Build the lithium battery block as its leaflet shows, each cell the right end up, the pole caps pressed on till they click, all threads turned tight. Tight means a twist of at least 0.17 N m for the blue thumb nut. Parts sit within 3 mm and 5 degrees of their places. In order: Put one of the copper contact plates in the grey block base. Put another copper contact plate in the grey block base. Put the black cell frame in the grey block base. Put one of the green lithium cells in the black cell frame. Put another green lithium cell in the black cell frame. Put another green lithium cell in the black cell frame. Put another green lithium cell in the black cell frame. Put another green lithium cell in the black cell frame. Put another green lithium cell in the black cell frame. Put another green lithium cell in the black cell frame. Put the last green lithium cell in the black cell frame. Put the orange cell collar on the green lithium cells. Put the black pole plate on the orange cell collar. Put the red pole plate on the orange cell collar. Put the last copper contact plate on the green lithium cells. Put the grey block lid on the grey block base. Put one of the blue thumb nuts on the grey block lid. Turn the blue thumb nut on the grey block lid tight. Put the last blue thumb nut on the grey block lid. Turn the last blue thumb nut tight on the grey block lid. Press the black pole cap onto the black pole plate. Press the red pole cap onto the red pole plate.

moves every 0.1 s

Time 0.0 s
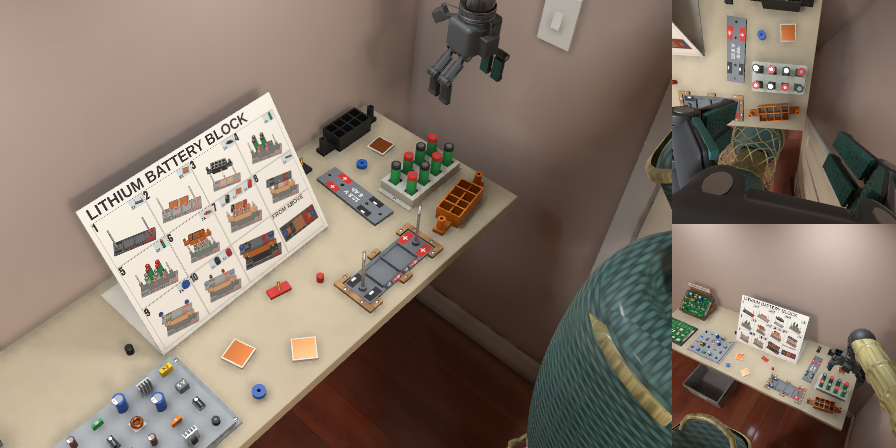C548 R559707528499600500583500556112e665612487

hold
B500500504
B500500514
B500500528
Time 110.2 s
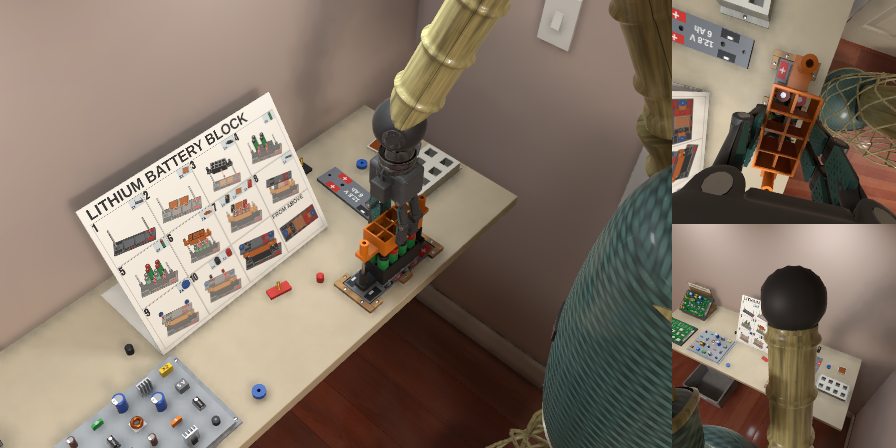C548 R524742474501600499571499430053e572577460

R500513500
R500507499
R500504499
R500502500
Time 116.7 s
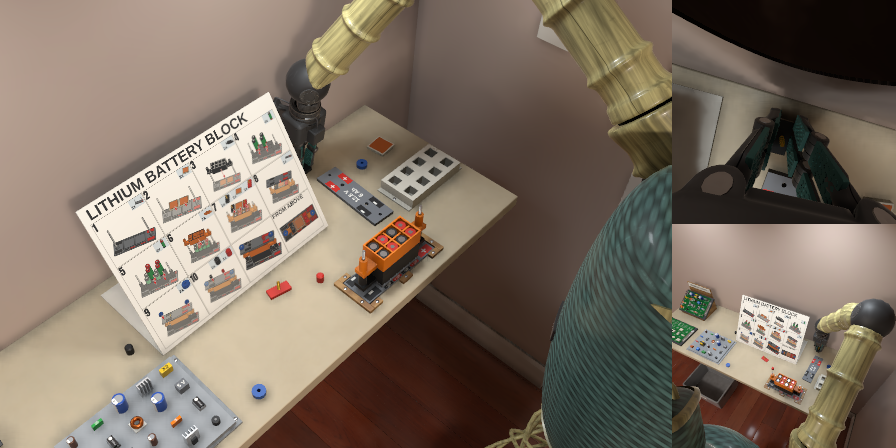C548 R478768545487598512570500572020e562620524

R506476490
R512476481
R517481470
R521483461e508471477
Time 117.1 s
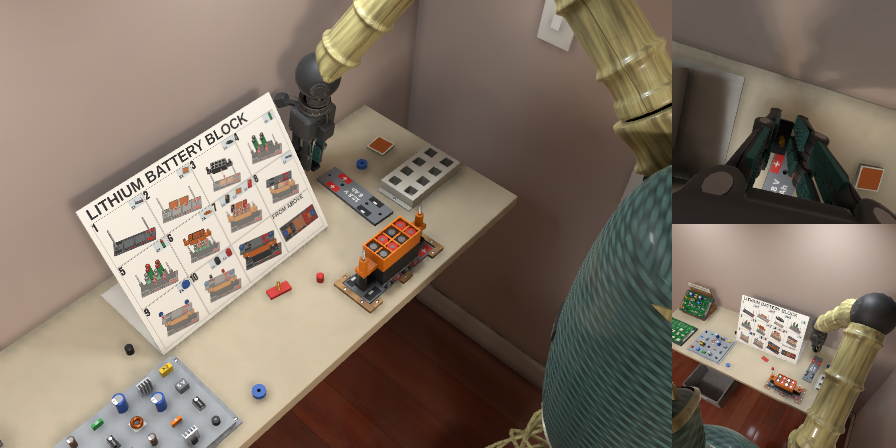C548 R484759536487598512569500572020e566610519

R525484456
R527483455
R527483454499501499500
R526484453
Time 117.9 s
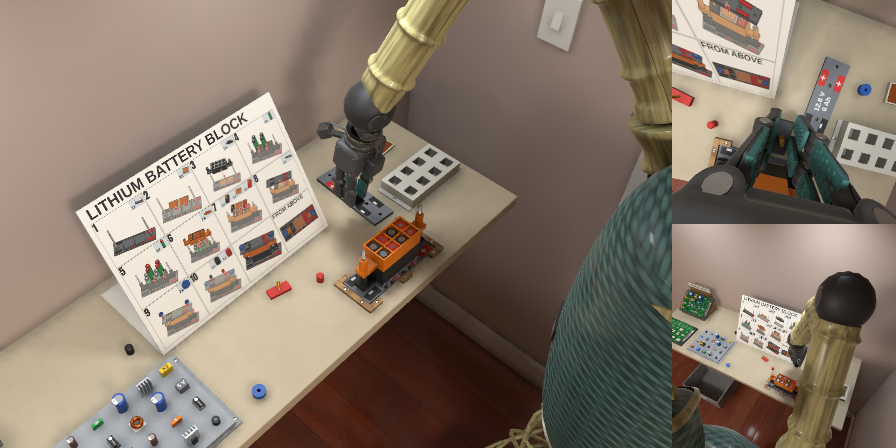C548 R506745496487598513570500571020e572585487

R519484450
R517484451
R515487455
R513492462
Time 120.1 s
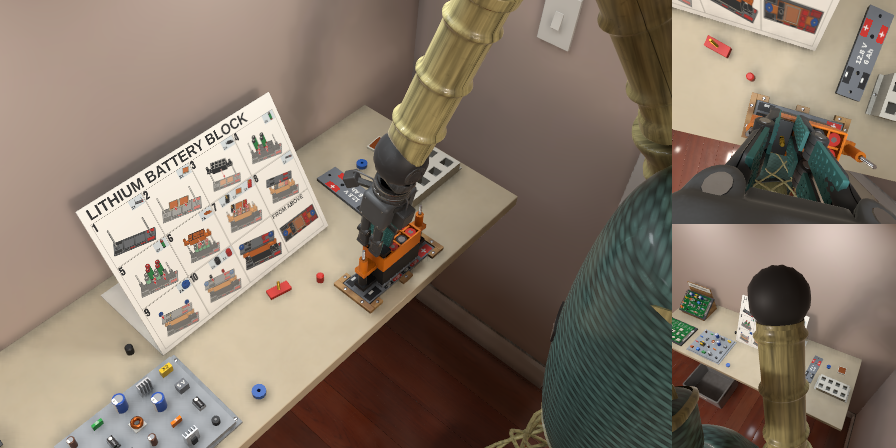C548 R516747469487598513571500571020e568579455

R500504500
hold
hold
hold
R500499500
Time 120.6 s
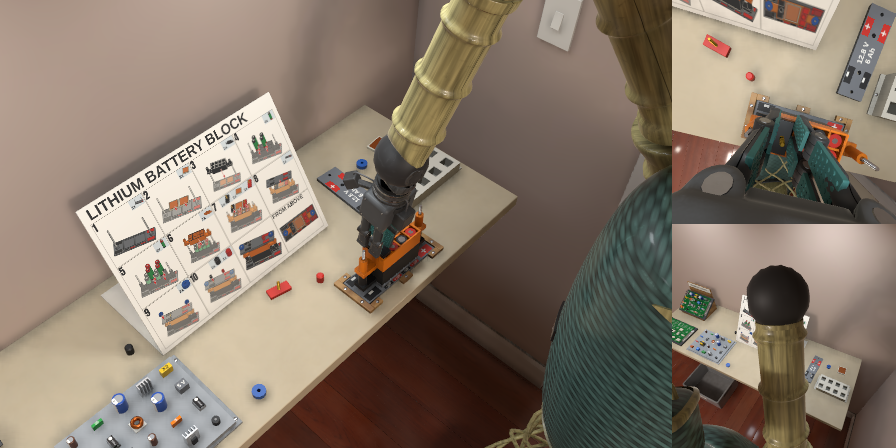C548 R516748469487598513571500571020e567579455

R500498500499500500500
R500500500
R500502500
hold
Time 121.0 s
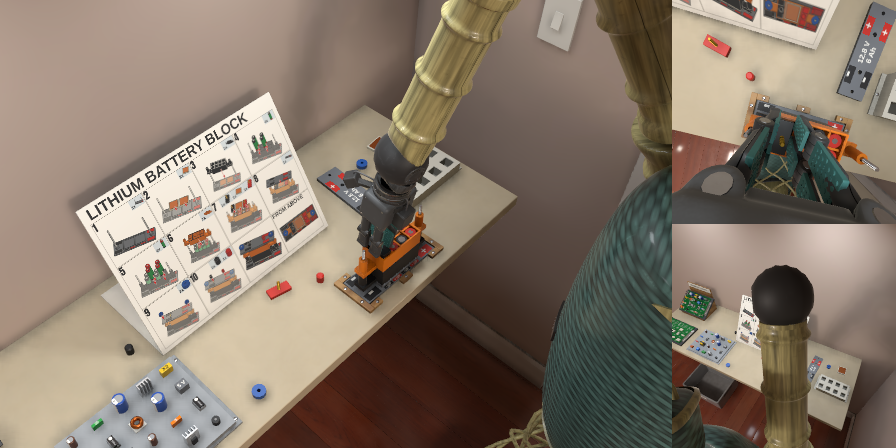C548 R516748469487598512571501571020e567579457

hold
hold
hold
hold
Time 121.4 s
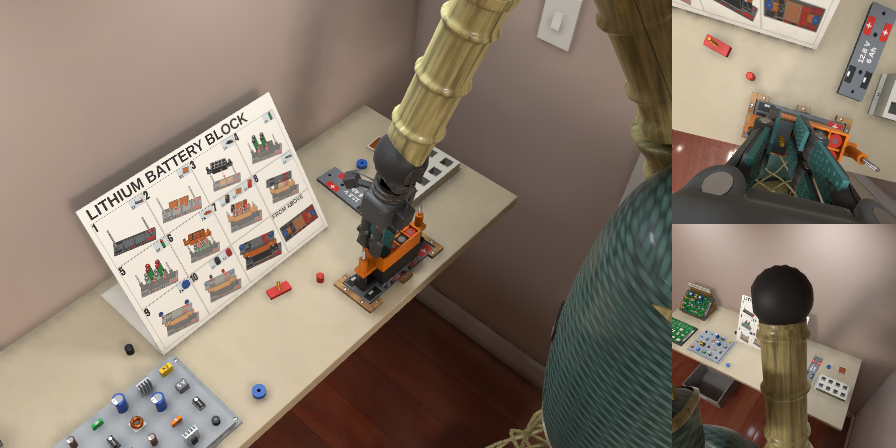C548 R516748469487598512571501571020e567579457

R499501499500500500510
R499501499500500500508
hold
hold
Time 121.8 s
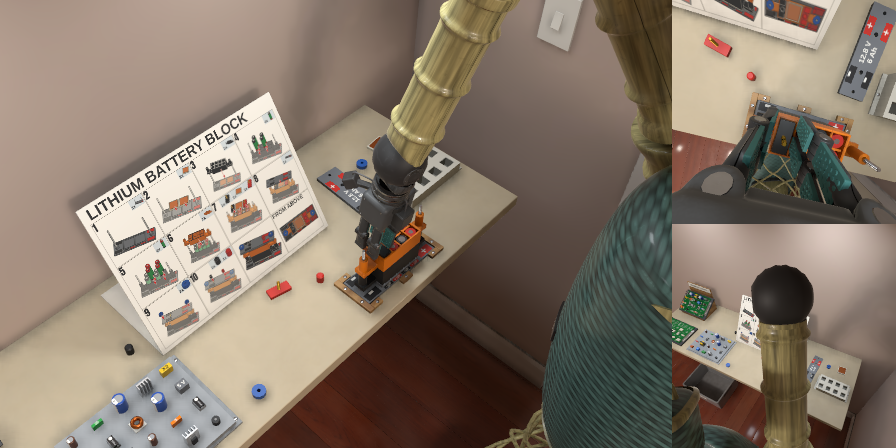C548 R516748469487598512570500571028e567580457

R500499500
R500490500
R499481500e522490513
R495475499500501500503e526490520
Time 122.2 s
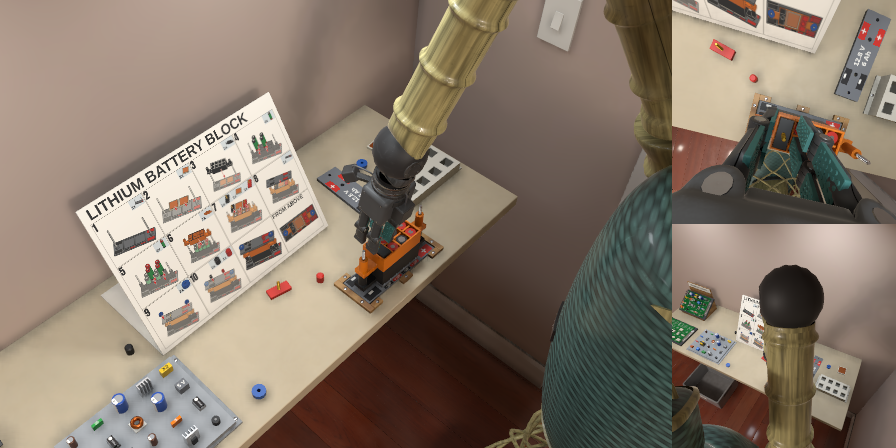C548 R515743469487598512571501571028e572577459

R488477498499502499507e521494523
R479488496498503498500e505502522
R470500495497504498507
R461508493496505497500
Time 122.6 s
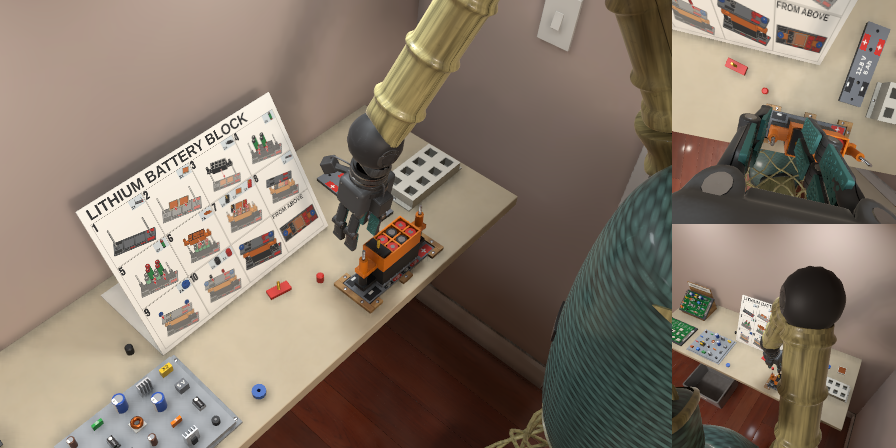C548 R505739467490599510574501567042e574578468

R456511492496506497508
R453512491496506497500
R452513490496506497506e465528518
R454514490496506497500e467529516
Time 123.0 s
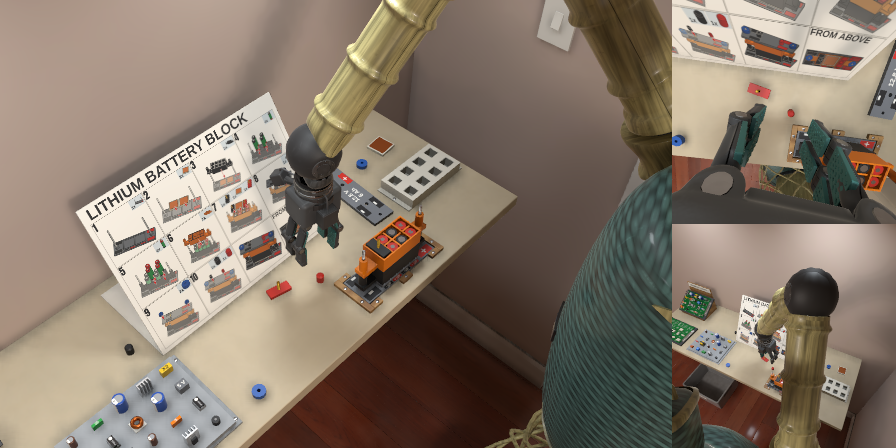C548 R485744463497600504580500560056e559589476

R458516492496506498503
R466523494497505498500
R475528495498503499500
R485528496
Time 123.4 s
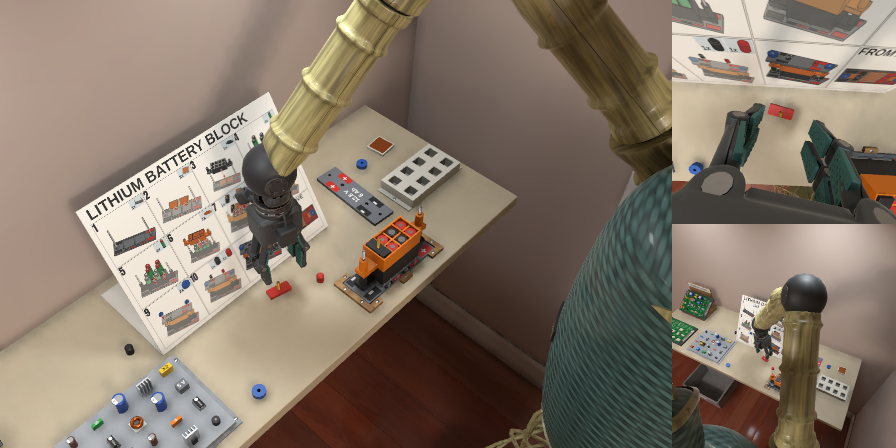C548 R472754460500600500584499555060e545602478

R494522499499501501500
R499514500
R500507500
R500503500
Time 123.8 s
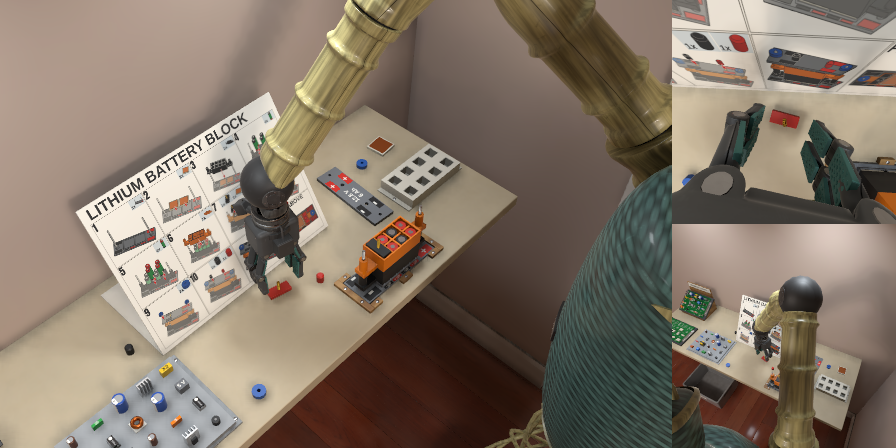C548 R471760460500600500584500554060e541606478

hold
hold
hold
hold
R500510500
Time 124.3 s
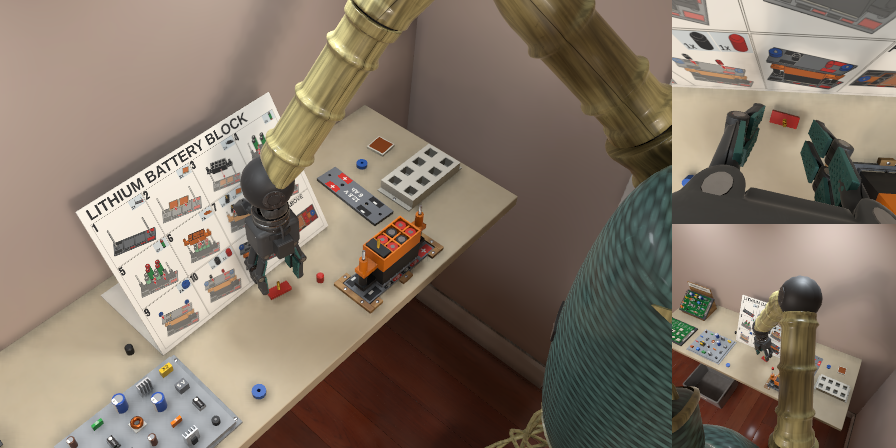C548 R471760460499600500584501554060e541606477

R501519500500499499500e489512502
R501522500e488514502
R500519500e490512499
R501512500e493508498
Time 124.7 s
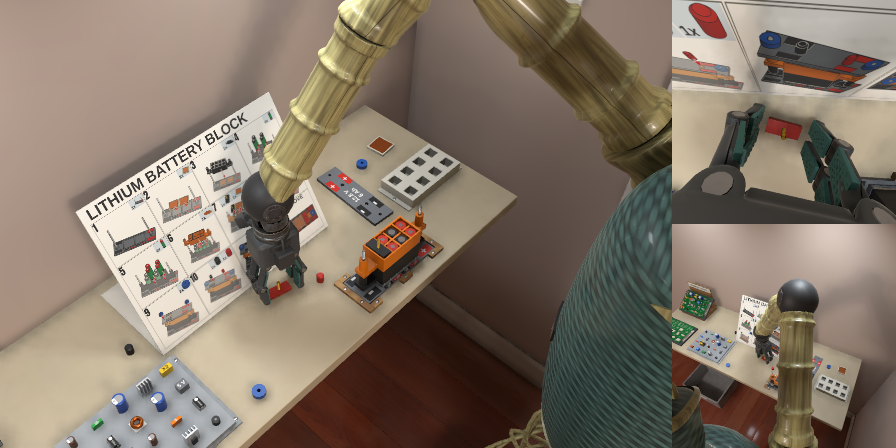C548 R471769460501600500584500555060e536612478

R501506499e497503499
Re499501499
R500501500500500500475
hold
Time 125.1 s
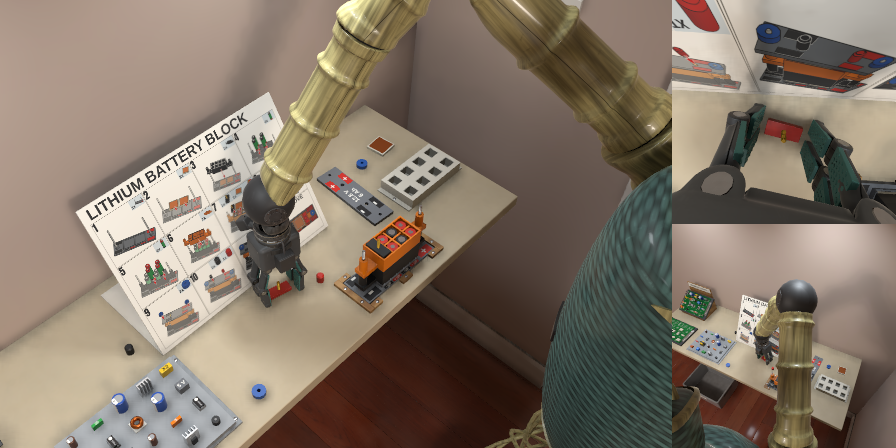C548 R471770460500600500584500555052e535613477

hold
hold
R500498500
R501487500
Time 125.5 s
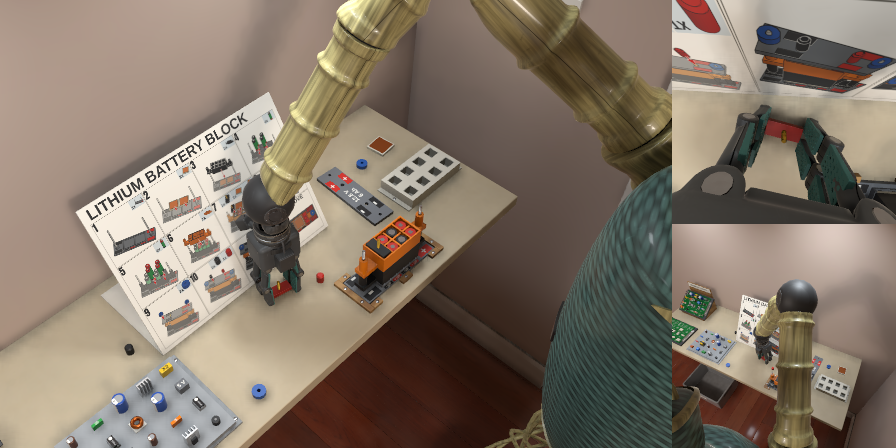C548 R471770460500600500584500555045e535613477

R503474500500502500500
R511461503500507500500e526471501
R520454506500512500500e534464500
R531458510500520500500e538462496
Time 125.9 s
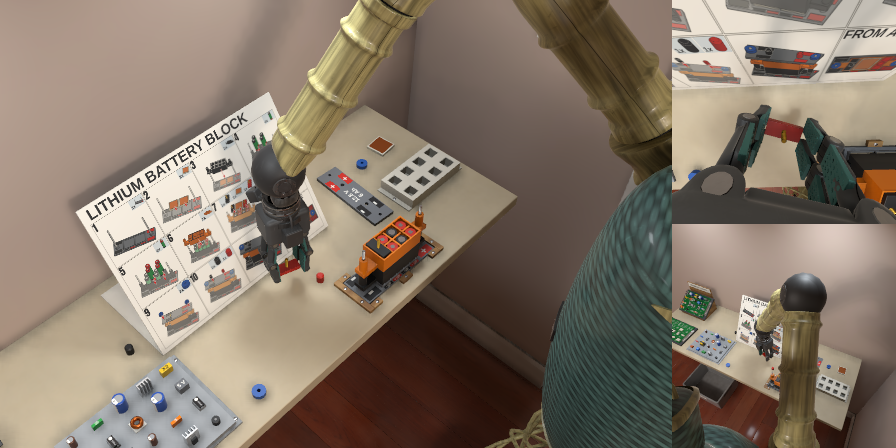C548 R477753462499600500590501543045e546601477

R539467513500526500500e537465492
R543475515500528499500e535468489
R545479515500529499500e534471488
R545481515500530499500e534474487
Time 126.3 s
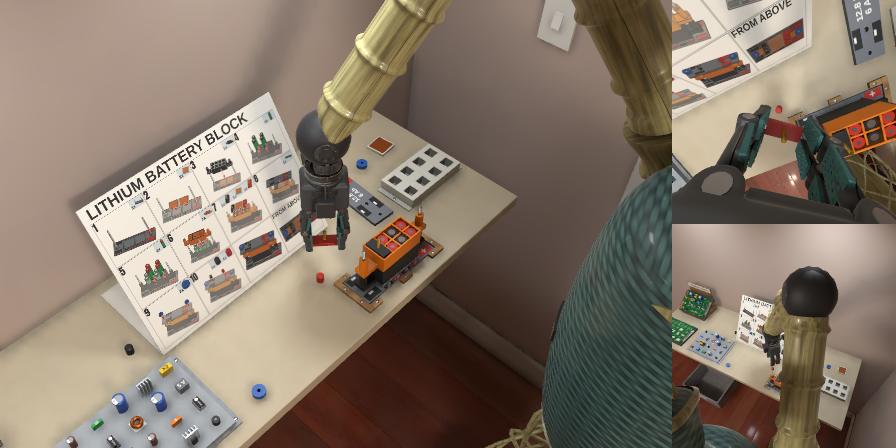C548 R493743468499600500600501508045e562587473

R546481516500530499500e535475486
R545481515500529499500e535476485
R545481515500529499500e535478485
R544483514500529499500e533481485
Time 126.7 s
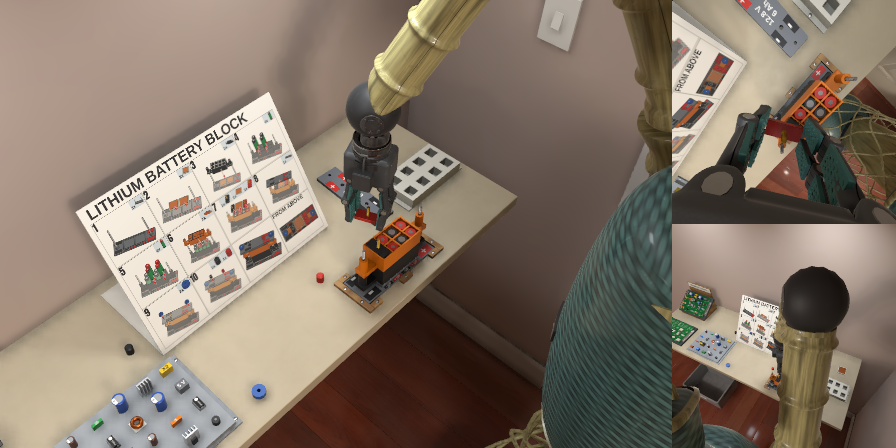C548 R515734475499600499591500459045e577576468

R541489514500528499500e527485486
R537504512500524499500e510493490
R530519510500520499500e493502496
R518527507501513499500e481509502
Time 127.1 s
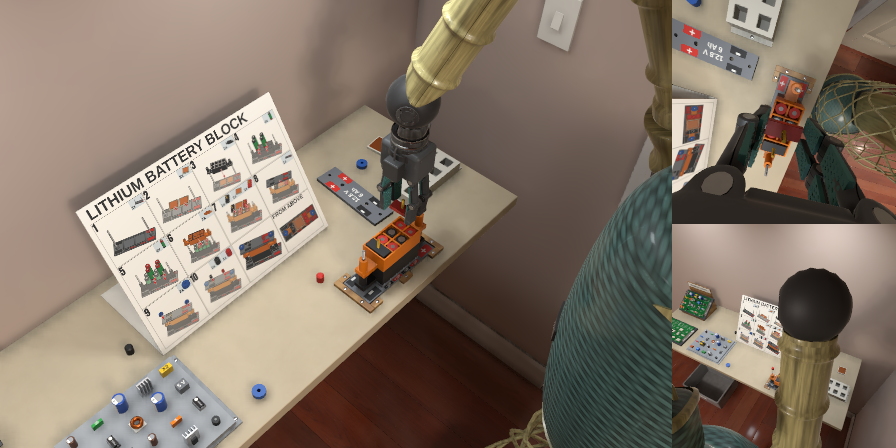C548 R528736480499600499575500433045e583573464

R508527503501506499500e477512505
R503519500e482509504
R501509499e490505502
R500503500e496502501
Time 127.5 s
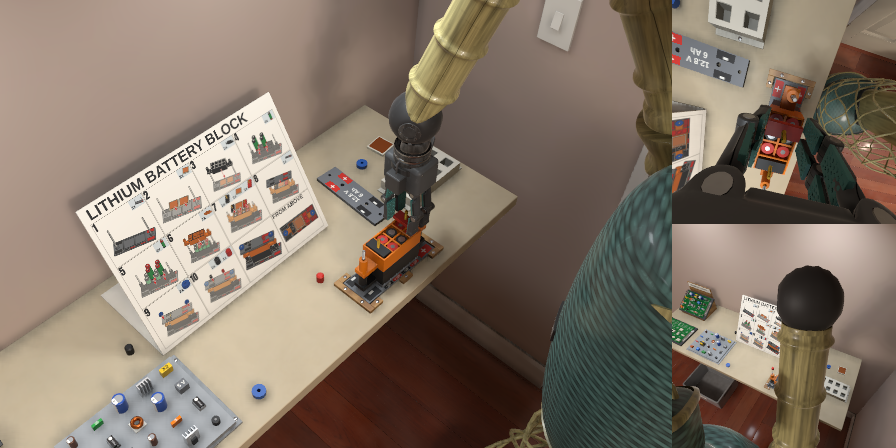C548 R531745481500600500571500429045e576576466

Re499501500
hold
hold
hold
R501504499500500501500
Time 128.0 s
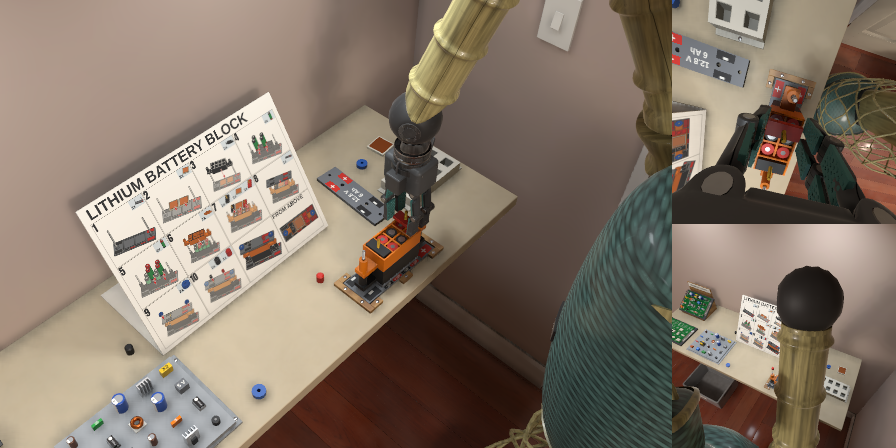C548 R531745481500600500571500430045e576577466

R501509500
R501510500500500501500
R500507500
R500504500
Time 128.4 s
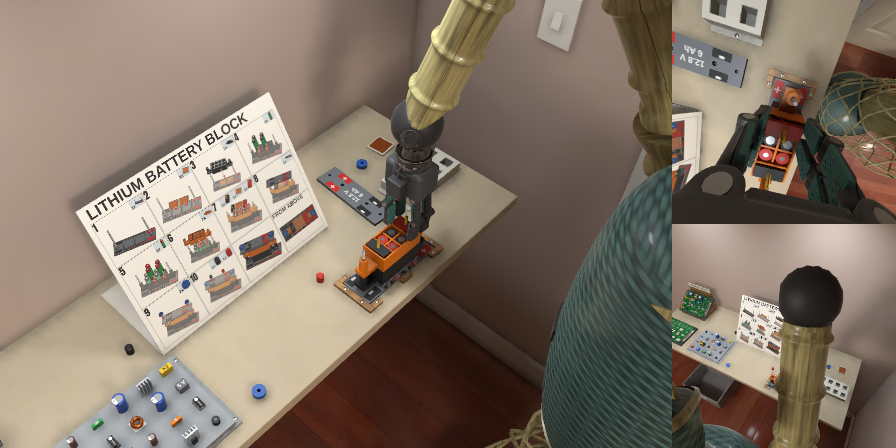C548 R531749481499600500571501430045e573579468

R500503500
hold
hold
hold
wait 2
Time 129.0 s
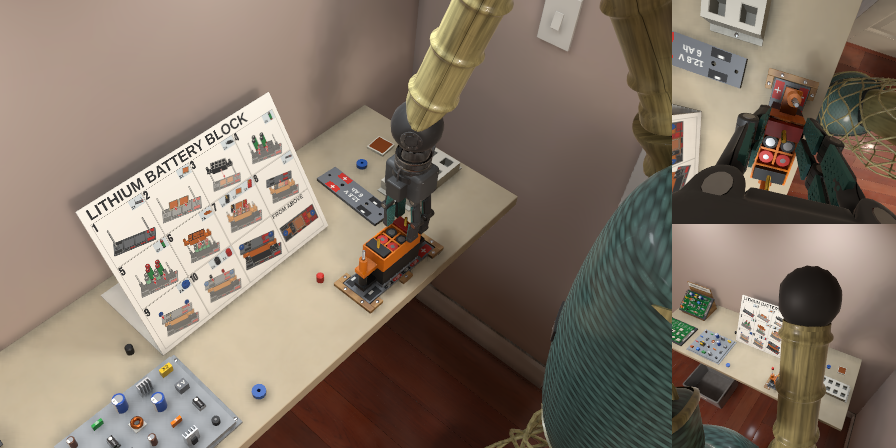C548 R531749481499600500571501430045e572579468

R500501500
R501501500
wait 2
R500501500500500500510
R500501500500500500508
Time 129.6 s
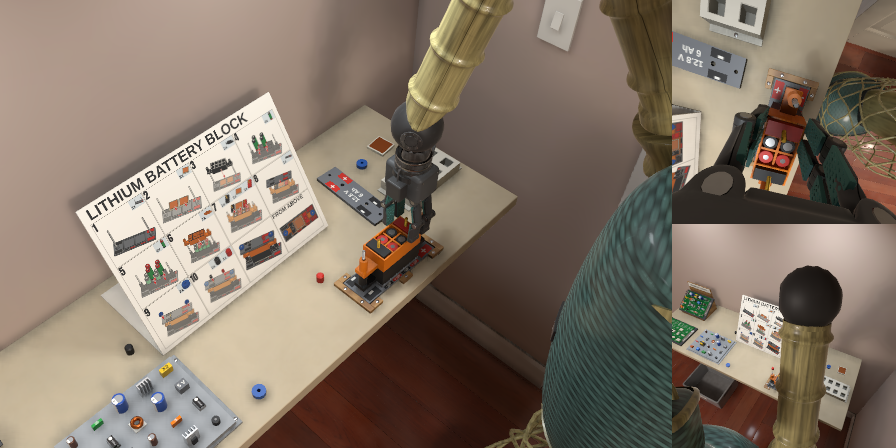C548 R531749481499600500571500429055e572579468

hold
hold
R500498499
R500489500
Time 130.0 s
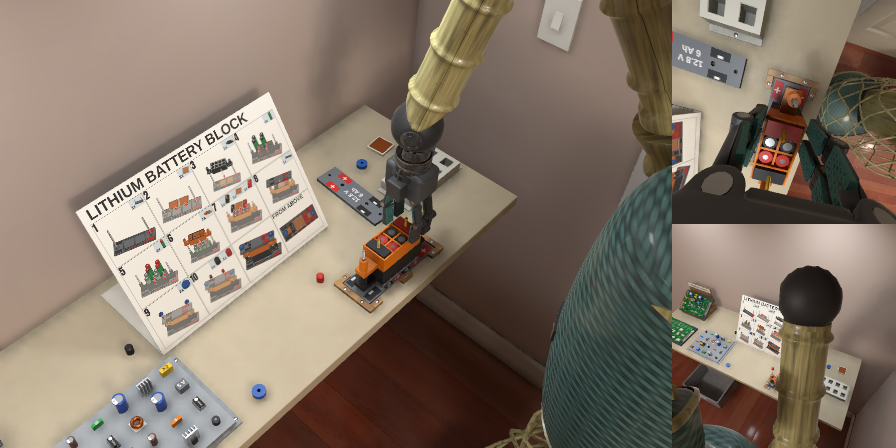C548 R531749481499600500571500429053e572579468

R500478501
R500470507
R499469514500499500500
R498482526
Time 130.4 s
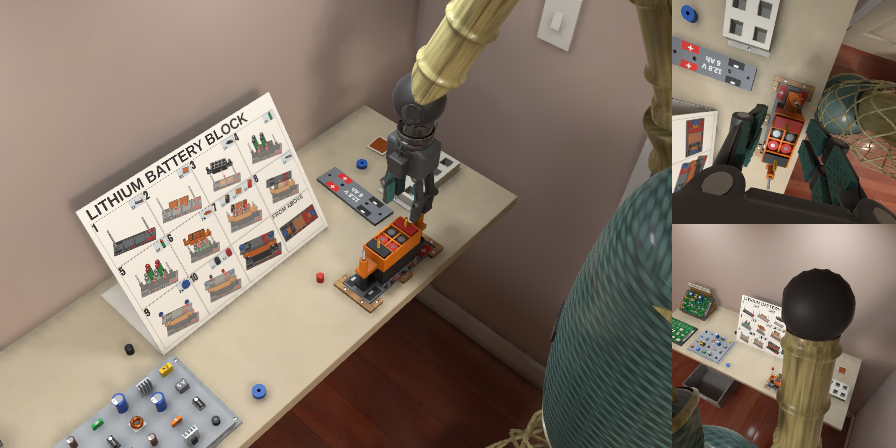C548 R531737486498600500572501430053e583573466

R496498535500499500503e504504523
R496511543500498499500e493511532
R495516547e489515536
R496518548501498500500e489517537
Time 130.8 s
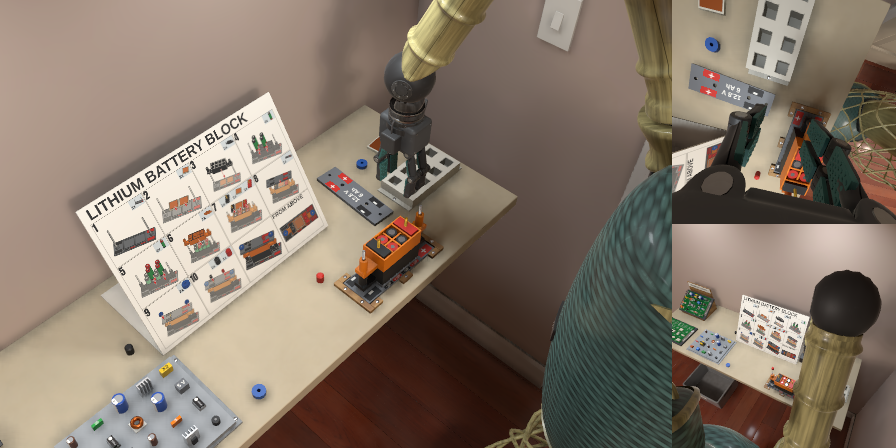C548 R529740502499600499573500431056e582577479

R496519548501498500500e490519536
R496519549e491520536
R496519550501498500503e492521536
R496519550501498500503e494522535
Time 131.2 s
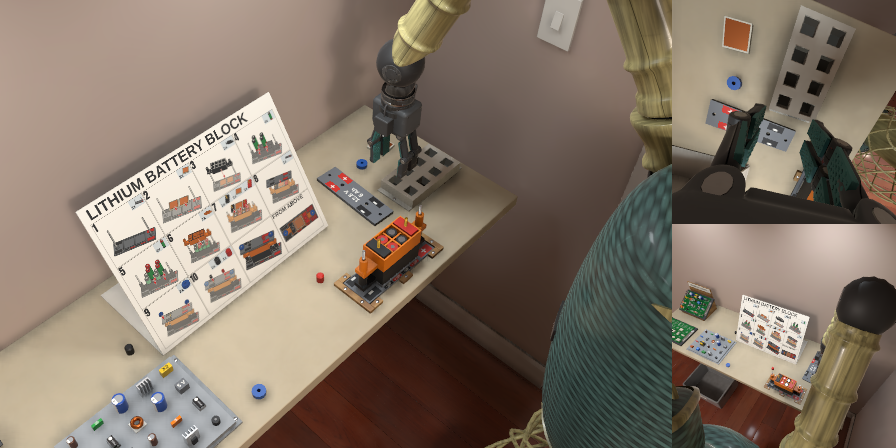C548 R527749526500600499575500434059e579586496

R496520549501498500500e495524534
R496519549e496524534
R496519549501498500500e497524533
R496518546e498524531
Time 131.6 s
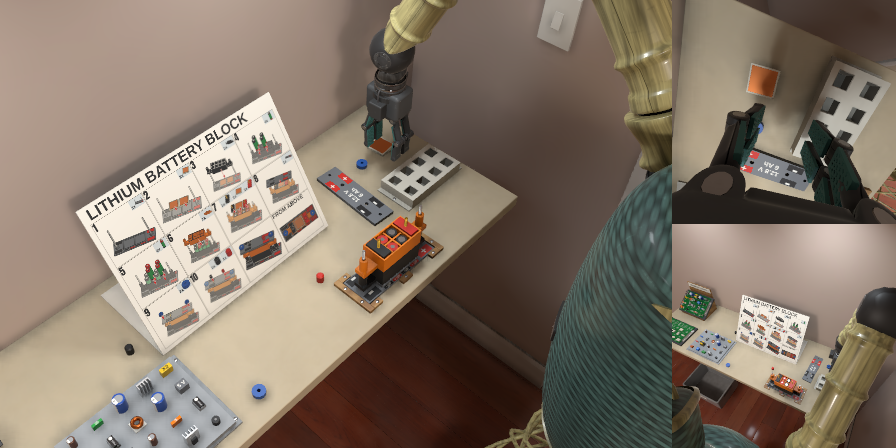C548 R525758547500600499577499436059e578596512

R496516542501499500500e499523527
R497512533501499500500
R498509523
R498505513
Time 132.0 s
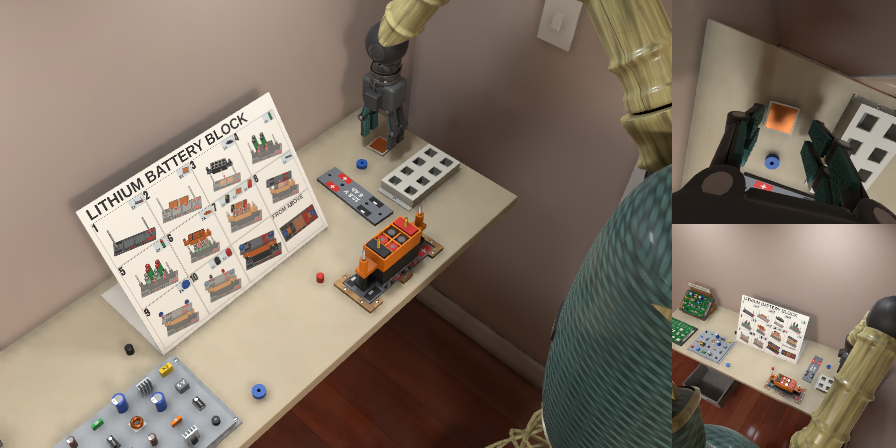C548 R524763559500600499577499436059e577604521

R499503506
hold
hold
hold
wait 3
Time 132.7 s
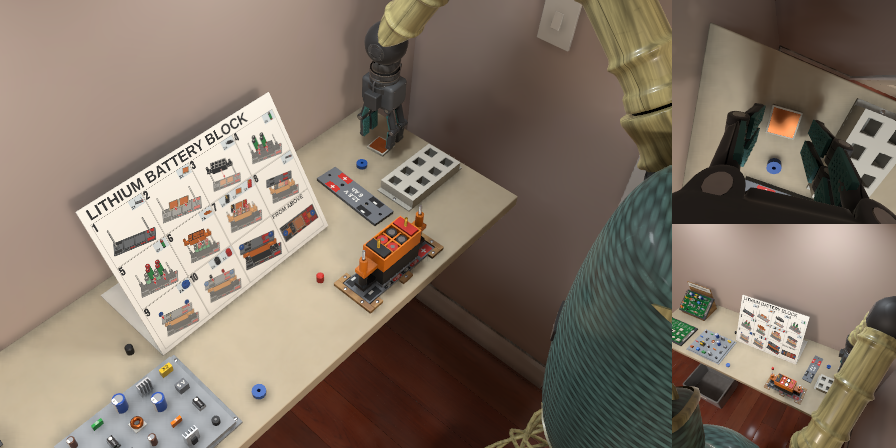C548 R523764561500600500577500436059e577605522

hold
R499499500
hold
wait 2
R500507499500499500500
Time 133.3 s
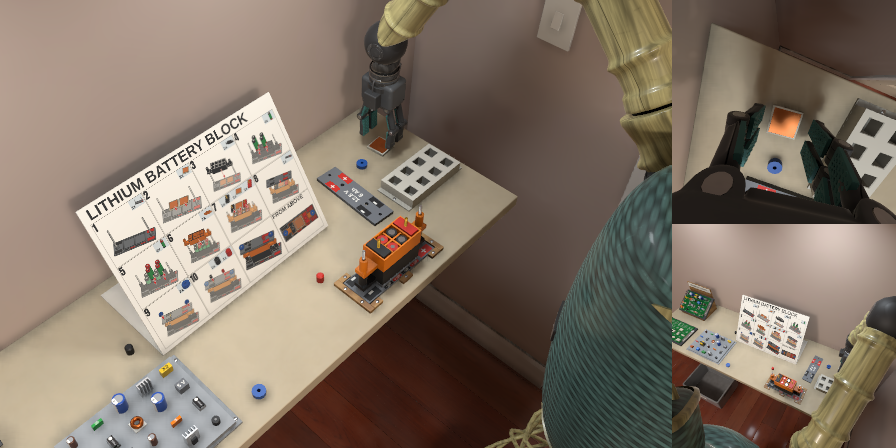C548 R523763561500600500577500436059e577606522

R499514499
R499515499500499500500
R500512499
R501507499
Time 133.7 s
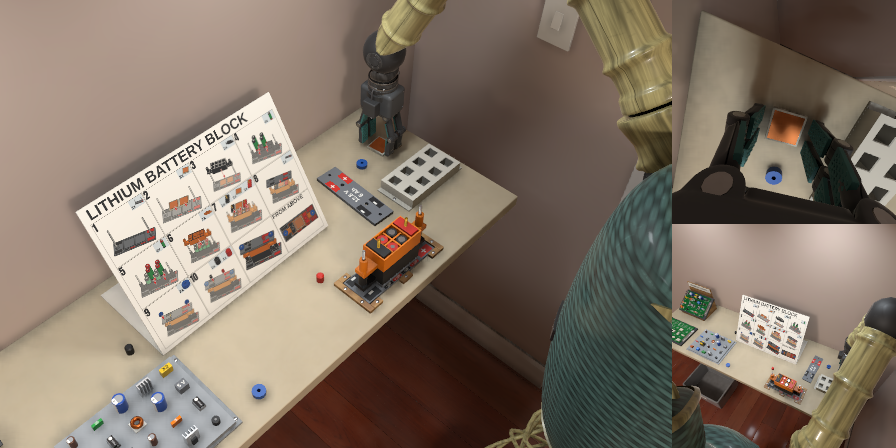C548 R523769561500600500578500437059e574609524

R501503499
R500501500
R500501500
R500500500500500500475
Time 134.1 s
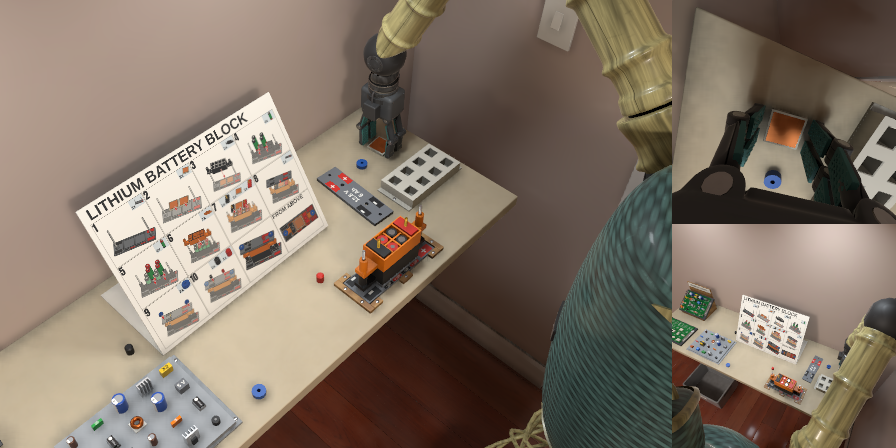C548 R523770561500600500578500437059e574610524

hold
hold
hold
hold
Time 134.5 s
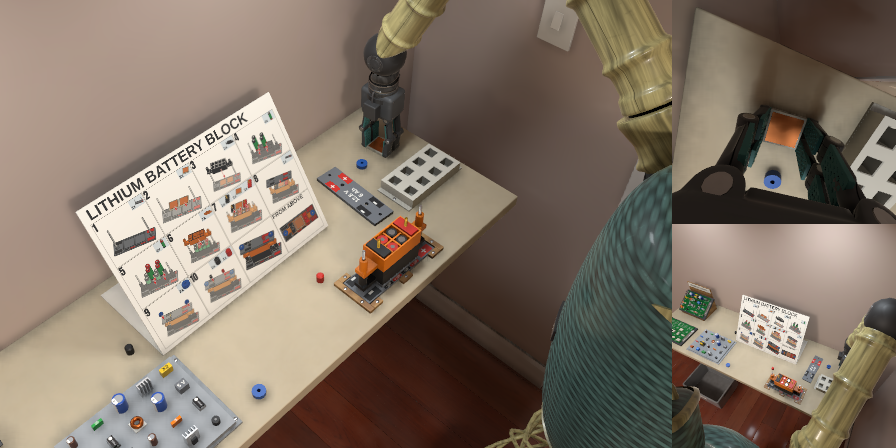C548 R523770561500600500578500437045e574610524

hold
R500494498
R500484496
R500477490
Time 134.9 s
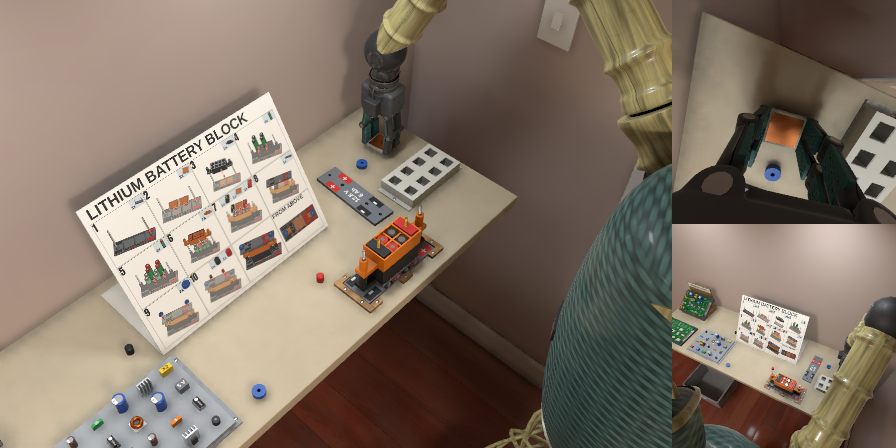C548 R523768561500600500578500437045e575608523

R500476480500501500500e507480484
R500479469e504479479
R499481461500501500500e500478473
R499482455500502500500e497478469
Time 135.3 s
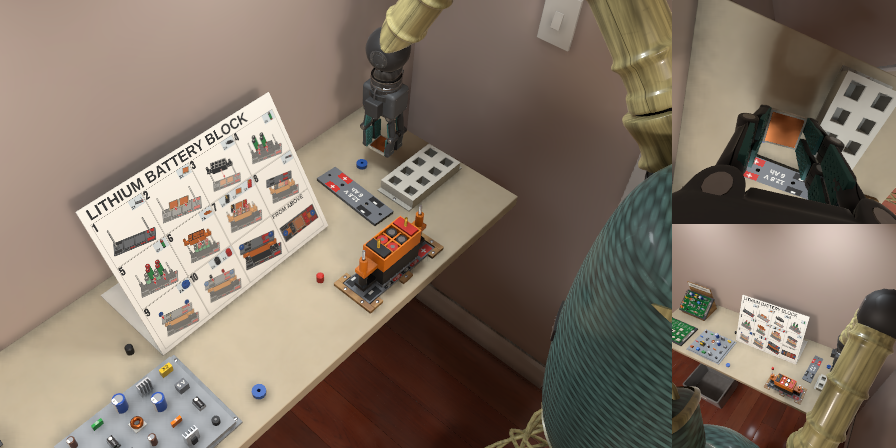C548 R523758546499600500577501436045e576598514

R500482452e497478468
R500482450499502500500e499478466
R500483450e500480466
R500483451499502499500e501480466
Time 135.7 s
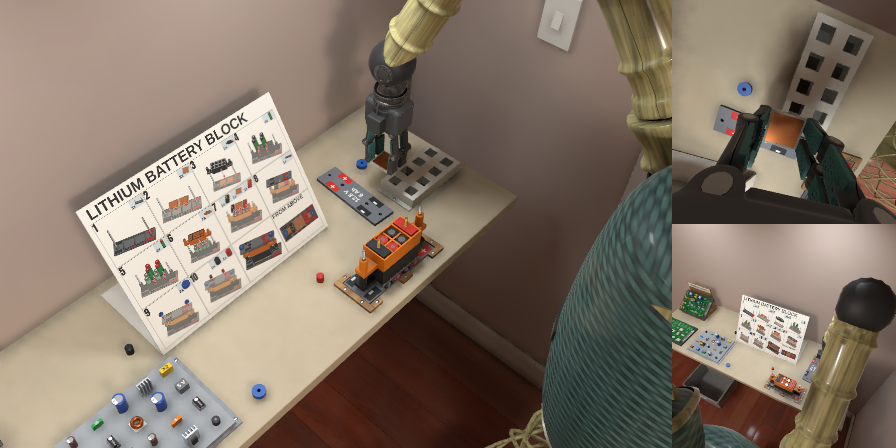C548 R523751528499600500576501434045e576589498

R499482451e503481466
R500482451500501500500e504482465
R500482450500502500500
R499482450499502500500
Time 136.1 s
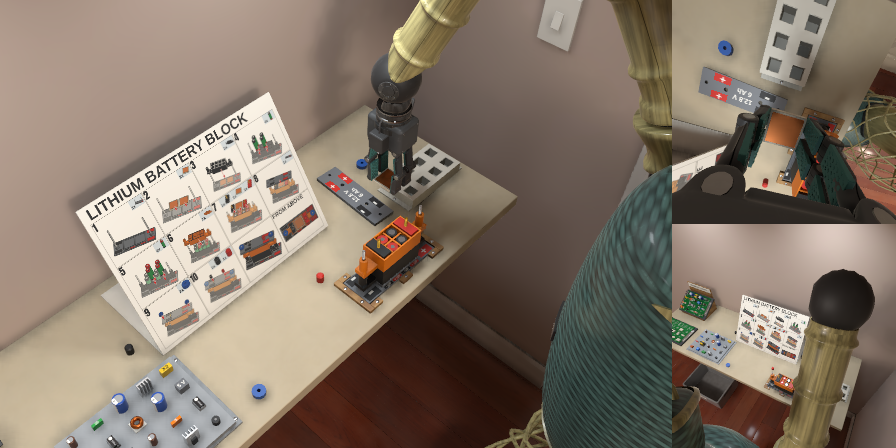C548 R524743506500600501574501432045e577580481

R499482450499502500500
R500483453
R500485456499501500500e510488472
R499493460499501500500e505493479
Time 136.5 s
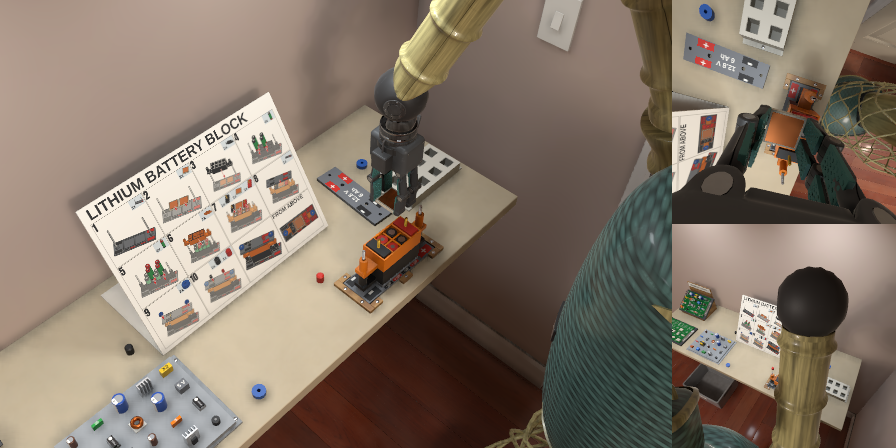C548 R524736484500600501572501431045e580574465

R499505465499501500500
R499515474499501500500
R499520486
R499518495
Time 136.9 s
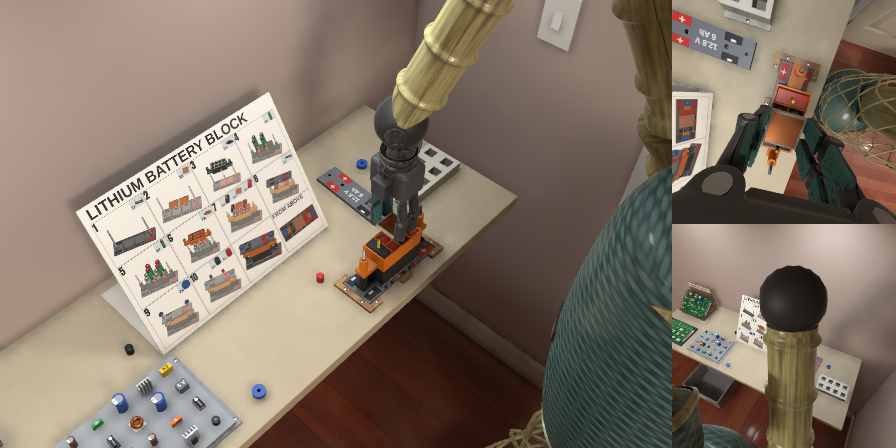C548 R524742475500600500571500430045e575576459

R500512499
R500505500
R500501499
hold
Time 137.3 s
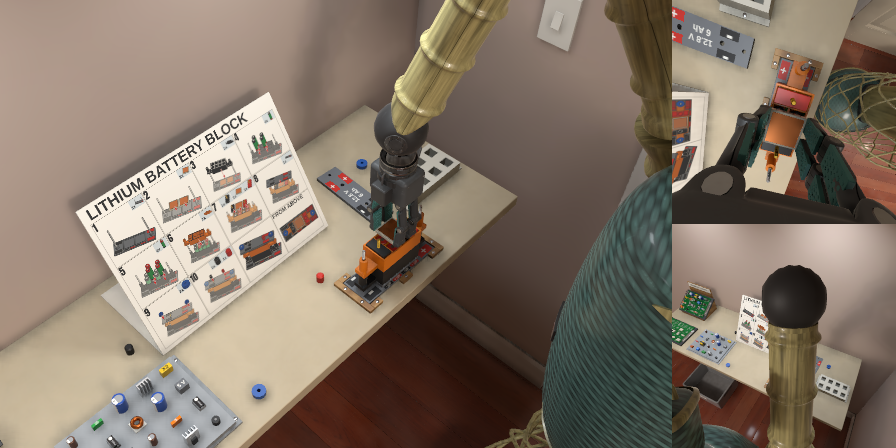C548 R524745474500600500571500430045e572577461

hold
hold
hold
R500504499
R501509499501500499500
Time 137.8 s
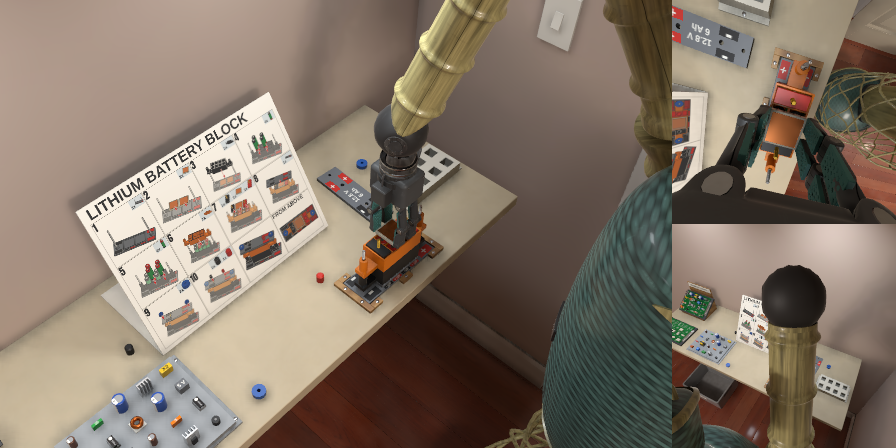C548 R524746474500600500571500430045e571578461

R500509499
R500506499
R500504500
R501504500
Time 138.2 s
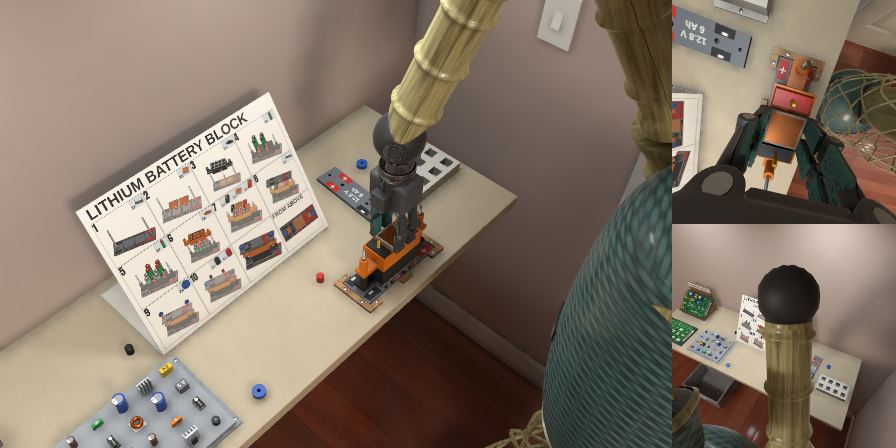C548 R524749474501600501571500430045e567580460

R500502500
hold
hold
R500500500
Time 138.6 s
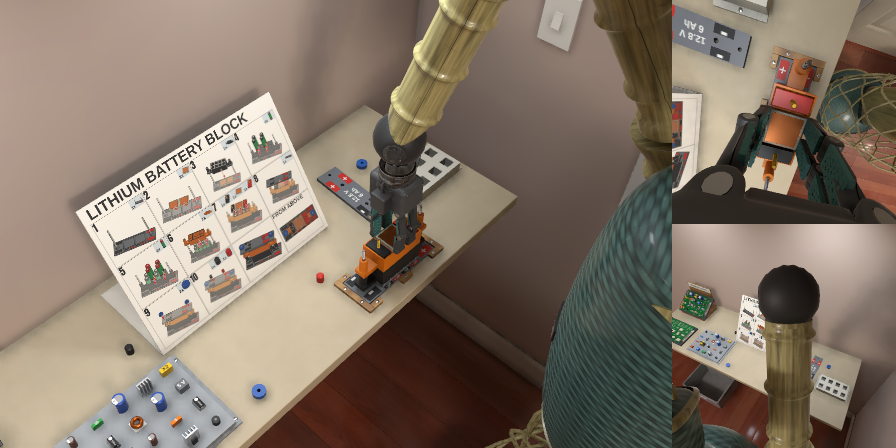C548 R524749474501600501571500430045e567580460

hold
hold
R500500500500500500510
R500500500500500500508
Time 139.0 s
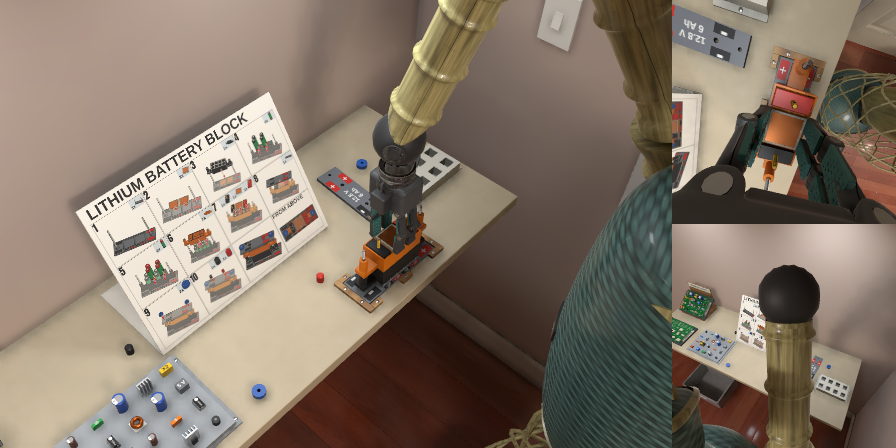C548 R524749474501600501571500430051e567580460

hold
hold
R500497499
R500488500
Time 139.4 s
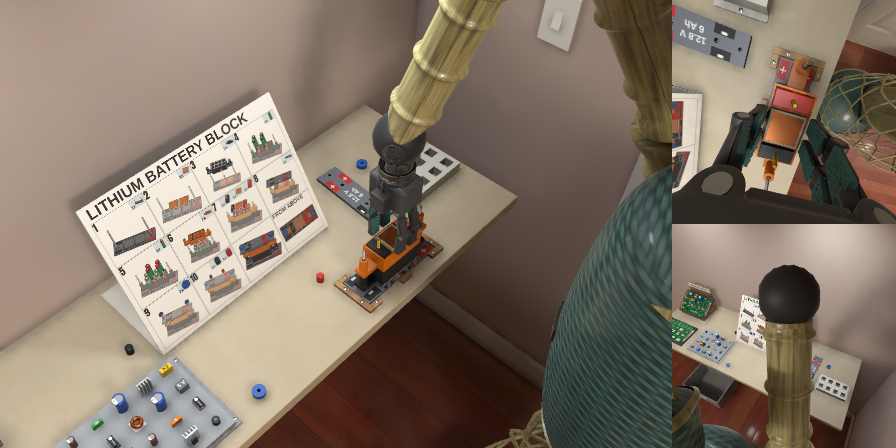C548 R524748474501600501571500430053e567580460

R500477502500498500500
R497470509500492500500
R493469518500485501505e531488515
R490485527501477501500e519497530
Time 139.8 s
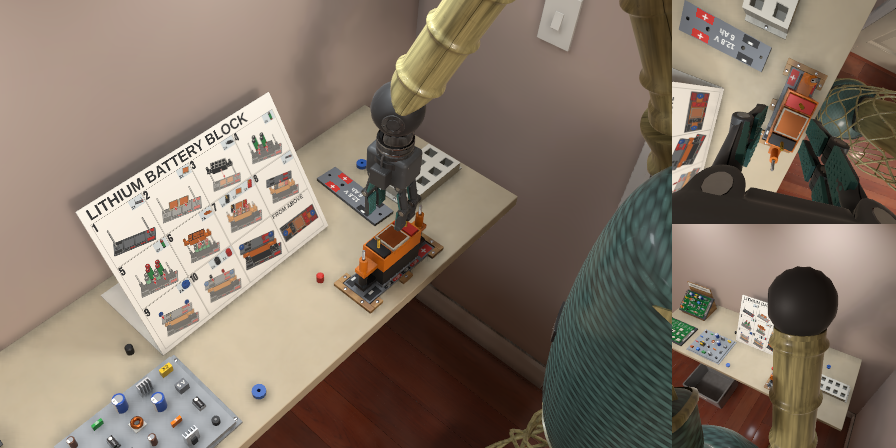C548 R523737478500600501579501439053e578574462

R489503533501472500508
R486517537502468500500
R485524539502466500503
R486527540502465500500
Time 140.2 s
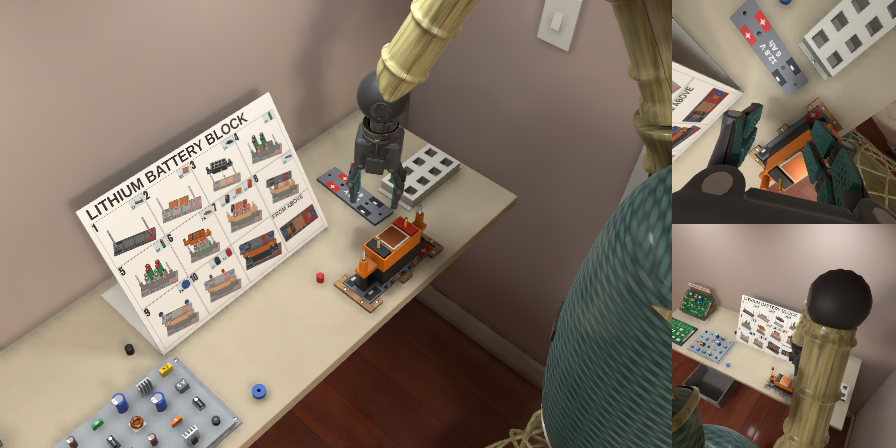C548 R516744496498600503599502487064e576580481

R486527540502465501503e489526548
R486528540503465501500e491528547
R486527540503465500503
R486526537503467500500
